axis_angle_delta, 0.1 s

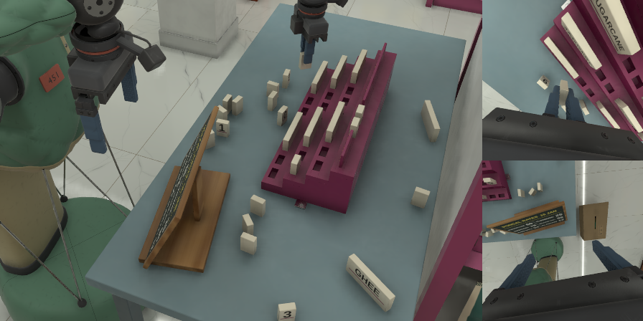R 488 -371 361, 0 0 -100, 0 -100 0, 110. L 707 223 121, -1 0 -100, 49 -87 0, 13. Base. Camera 813 -919 877, -16 69 -70, 97 24 0

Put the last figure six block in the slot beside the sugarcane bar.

right position: -0.1 0.0 0.1; rotation: 0.86 -0.50 0.04 0.1
left position: 4.2 -2.4 1.0; rotation: 0.00 -0.02 1.00 22.5; gripper: 0.0
base: 0.0 0.0 0.0
